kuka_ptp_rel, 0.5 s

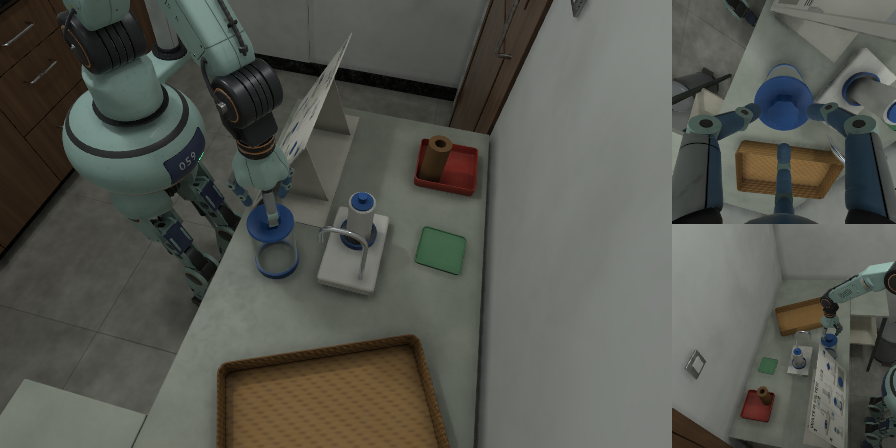R joints 18 20 112 1 44 -32, 423 -139 219, -1 -1 -100, 97 22 -1, 59, tips 0 -38 147, 32 19 147, -33 19 147. Torso joints 316. Base. Camera 712 -509 828, -21 52 -83, 91 41 3

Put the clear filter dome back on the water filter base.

PTP_REL {A1 -0.09, A2 2.56, A3 0.87, A4 0.06, A5 -3.43, A6 -0.01}
GRIP(51.2)
SET_thumb({thumb_x 0.0, thumb_y 7.1, thumb_z 0.0})
SET_index({index_x -5.1, index_y -2.6, index_z 0.1})
SET_middle({middle_x 5.1, middle_y -2.6, middle_z 0.1})
